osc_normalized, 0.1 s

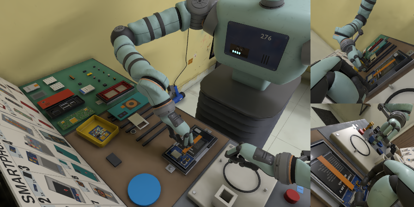R 465 -15 47, 0 5 -100, 5 100 5, 7, tips 14 26 90, 15 54 92, 5 36 62. L 439 135 80, 2 -44 -90, -15 89 -44, 0, tips 18 -37 67, 15 -40 104, 5 -37 62. Base. Camera 804 197 537, -56 -52 -64, -69 73 1

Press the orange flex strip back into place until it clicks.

[-0.003, -0.064, 0.001, -0.001, 0.000, -0.098, 0.84, 0.000, 0.000, 0.000, 0.000, 0.000, 0.000, 0.000, 0.000, 0.000, 0.000, 0.000, 0.000, 0.000, 0.000, 0.000, 1.00, 0.000, 0.000, 0.000, 0.000, 0.000, 0.000, 0.000, 0.000, 0.000, 0.000, 0.000, 0.000]
